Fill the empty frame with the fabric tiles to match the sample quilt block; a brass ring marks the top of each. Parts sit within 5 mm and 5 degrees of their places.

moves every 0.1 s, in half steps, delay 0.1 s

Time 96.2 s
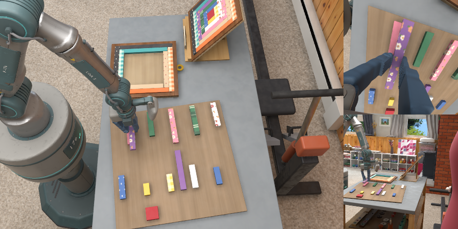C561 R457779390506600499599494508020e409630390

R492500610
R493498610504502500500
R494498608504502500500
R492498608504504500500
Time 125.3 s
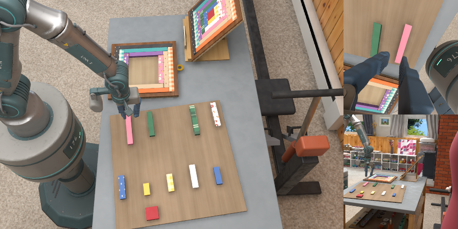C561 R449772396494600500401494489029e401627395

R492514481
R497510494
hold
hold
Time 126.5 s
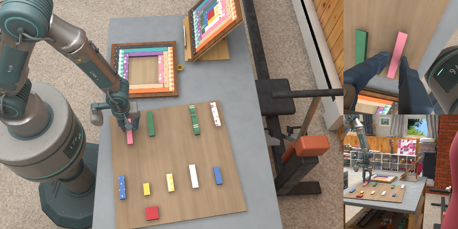C561 R447786391493600499401493488029e414633392

R500512500
R500504500
hold
R498498500
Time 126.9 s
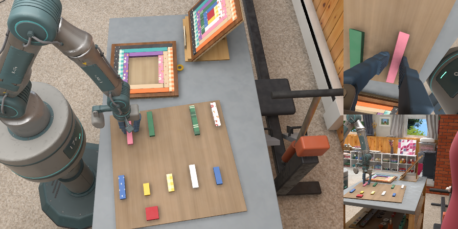C561 R447789391493600499401493488029e418636392

hold
R498498500500500500486
hold
hold
hold
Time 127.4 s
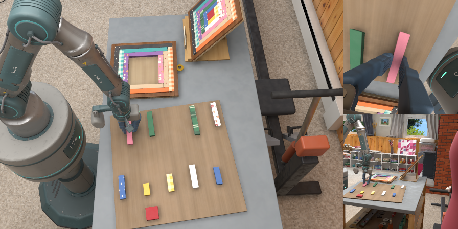C561 R447789391493600499401493488020e418636392

R498496500
R498478500500500500493
R500460504500504500504
R501456522500516500500
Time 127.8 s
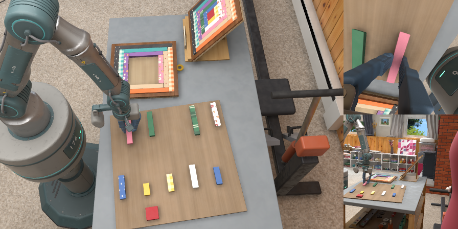C561 R447786391493600499401493489020e416635392

R507464543500532500500
R514476563500548500500
R518484580502558500500
R522490594502566500500
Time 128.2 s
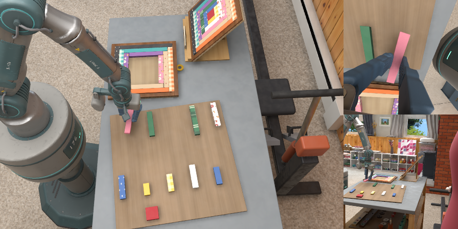C561 R450780404493600500403493522020e410631399

R522494600502572500500
R522498603504576499500
R523498603504576498500
R524498604503576498500
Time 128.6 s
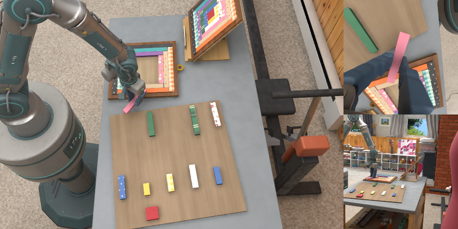C561 R455779423495600503424494565020e411632406

R522498604504576499500
R522498598504572498500
R520498590503568499500
R518502578503558499500
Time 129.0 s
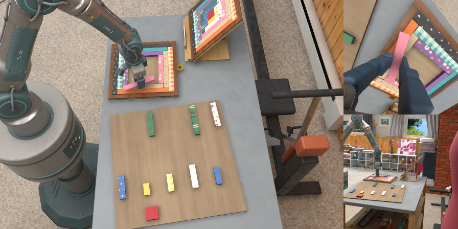C561 R460779444498600505469495595020e412636417

R515506562502546499500
R508512538502530498500
R503514518502514500500
R500510506502504500500
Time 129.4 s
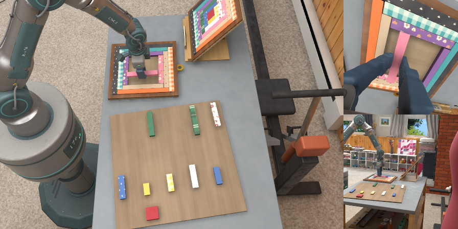C561 R463782456500600506498494600020e414639424

hold
hold
hold
R496506492498500506500
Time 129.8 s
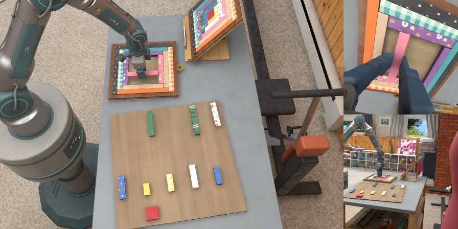C561 R463783457500600506499494600020e415640425

R494514486496500510500
R496516488498500508500
R498510496
R500506498500500498500
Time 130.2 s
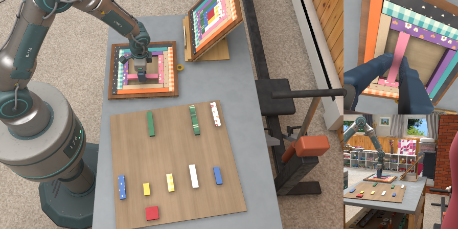C561 R463786455494600505499495600020e418642426

R500504498500500496500
R500510498500500492500
R498514500500500490510
R498510500500500494506
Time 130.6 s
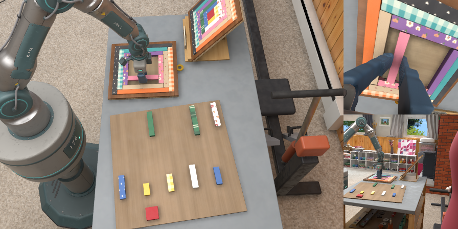C561 R463788455498600505499495600020e419643426

hold
hold
R498498498498500500500
R496490498490500500500
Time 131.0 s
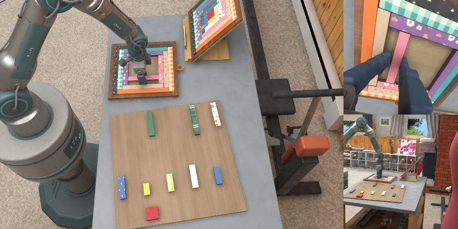C561 R463789455500600504499496600025e419644427

R496486498482500500500
R498488486486500498500
R500494474
R499496470
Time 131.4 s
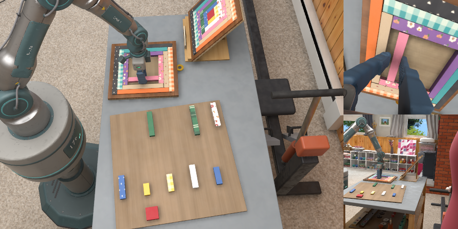C561 R463788453500600495499505600026e418644429

R498498478
R498498486
R498498492
hold
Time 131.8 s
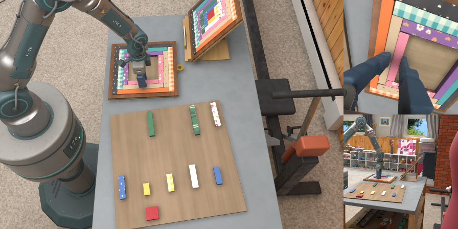C561 R463787449500600495499505600026e418643427

hold
R498496502
R498492506
R498478504
R500462498500504500503
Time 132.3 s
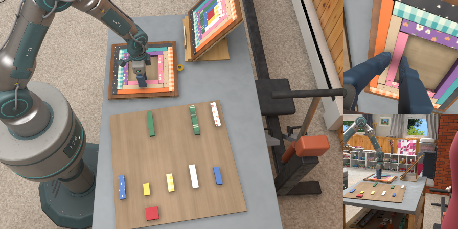C561 R463787450500600495499505600026e417642427

R510448486500516500500
R526446474502530500500
R545452457504542500500
R561462444504550500500
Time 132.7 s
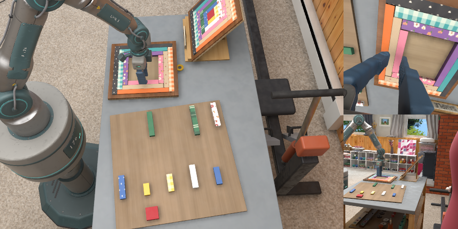C561 R466778447500600496510504599029e414638422

R569472436504554499500
R572482433503554497500
R572488432503554497500
R572492430503554496500
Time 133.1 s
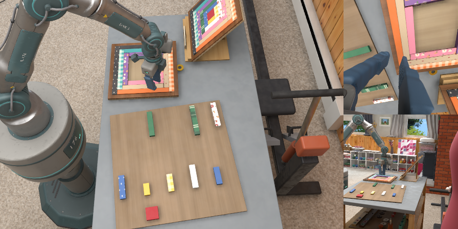C561 R480772435499600499548501588029e418638413

R573496429504554495500
R575498430503554495500
R576498431503554494500
R575496432501552496500
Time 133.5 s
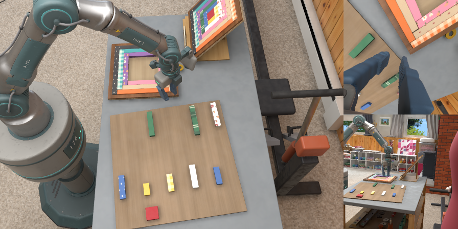C561 R497771420501600502579498562029e426643406

R571496434500552496500
R566498437501548494500
R555502446500540494500
R544504457499532496500
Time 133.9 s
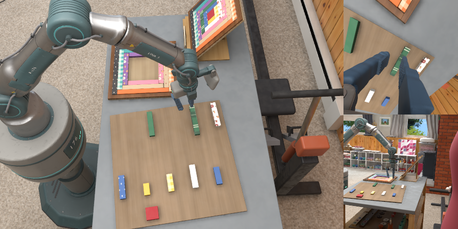C561 R512771406504600502596495527029e433649399

R526510473498520498500
R512512488498508498500
R502508496
hold
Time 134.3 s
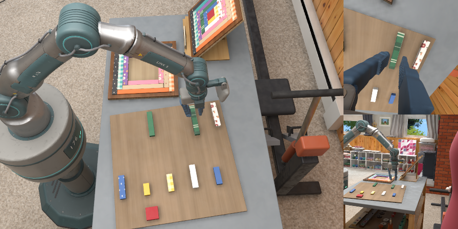C561 R519774400506600501599494511029e437653396

hold
hold
R496516500
R496536502
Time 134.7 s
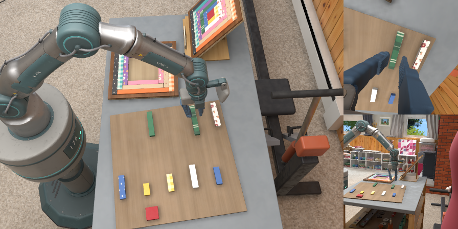C561 R520774400507600501599493511029e438653396

R496548502
R496548501
R496542500
R496532500
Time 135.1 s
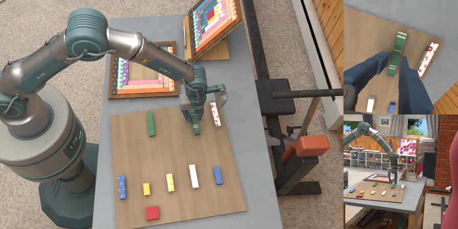C561 R519785400506600500599494512029e441658397

R496520500
R494512499
R496504498
hold
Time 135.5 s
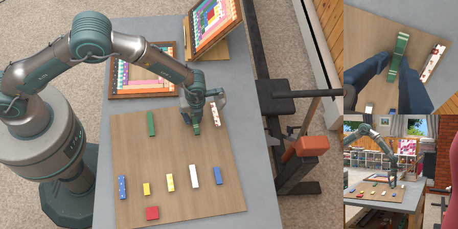C561 R519790400507600500599493512029e443661397

hold
hold
R498498500500500500486
hold
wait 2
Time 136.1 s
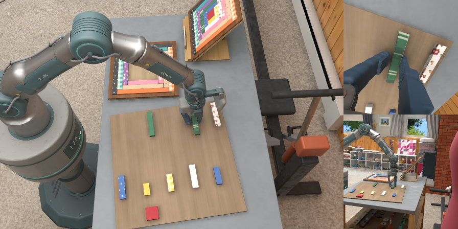C561 R519790400506600500599493512023e443661397

hold
hold
R496484500500500498492
R496464500
R484452514
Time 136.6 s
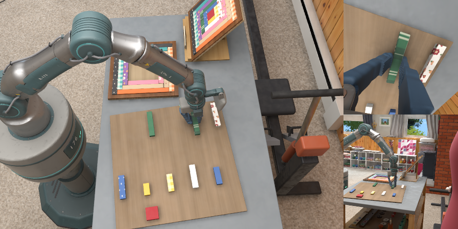C561 R519789400507600500599493512020e443660397

R461454540
R442464563500502502500
R431478574500504502500
R424490580502504502500
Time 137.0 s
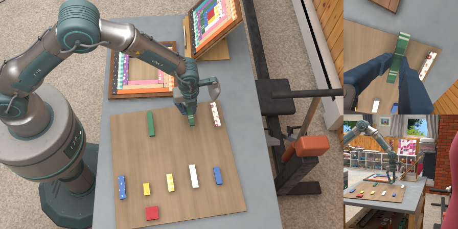C561 R512780408507600500599493511020e436652401

R423496580502504500500
R424496581502504502500
R424498581502504502500
R425498580502504502500
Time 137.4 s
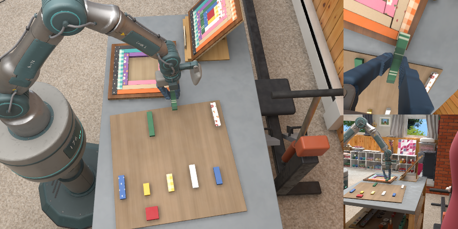C561 R496779425507600500599493508020e427645410

R422498580502504502500
R422496581502504500500
R423496580500504500500
R426498580502504502500
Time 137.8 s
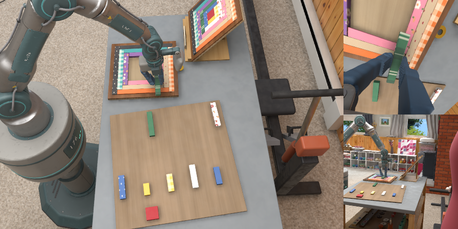C561 R480779443507600500600493504020e419641419

R427498579502504502500
R434500570
R442502558502502502500
R459508543502502502500
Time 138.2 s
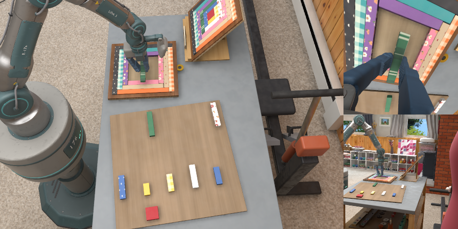C561 R465779459507600499600493502020e412639428

R476514524
R490514508
hold
hold
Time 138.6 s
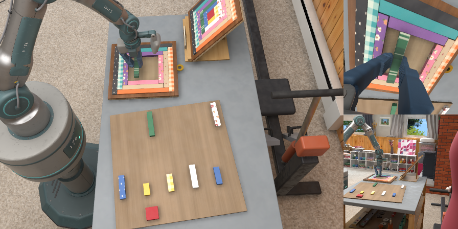C561 R459782466506600500600494501020e411640432

R496496498
hold
hold
R492508502506500498500
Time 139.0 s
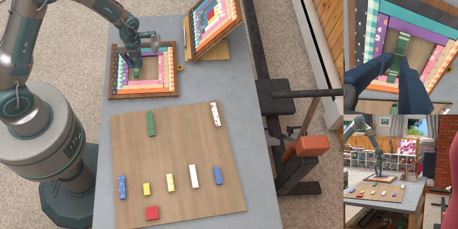C561 R459782466506600500600494501020e411640432

R488516502510502496500
R490516500508502496500
R494512498
R498508496498500500500
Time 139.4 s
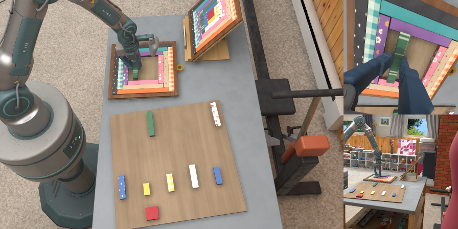C561 R457785466508600505600492500020e411641432

R498504496496500500500
R498508498494500500500
R498512498492500498510
R498510498494500498505
